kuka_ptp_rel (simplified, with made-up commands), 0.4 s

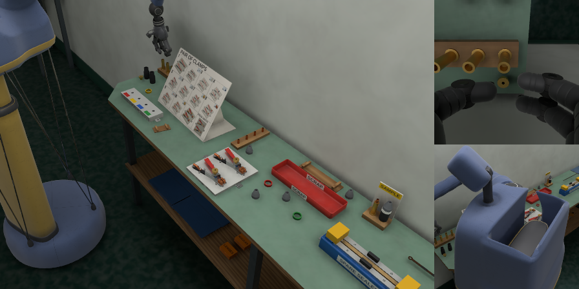R joints 81 39 -106 94 -68 -15 78, 786 -252 113, 10 -6 -99, 41 91 -1, 22, tips 0 -23 159, 15 22 161, -15 22 160. Torso joints 912. Base. Camera -875 -1595 1163, 67 40 -63, 52 -85 2

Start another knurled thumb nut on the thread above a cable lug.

PTP_REL {A1 0.09, A2 -0.67, A3 0.05, A4 -1.48, A5 0.19, A6 0.54, A7 0.31}
GRIP(22.1)
